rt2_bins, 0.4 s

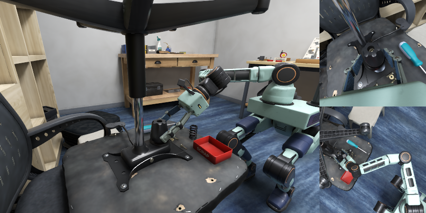R 704 -38 623, 76 -13 -64, -17 -99 1, 77. Base. Camera 942 390 886, -45 -83 -33, -88 47 0

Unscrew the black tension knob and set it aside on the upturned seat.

0 128 130 129 131 135 51 113 128 128 128
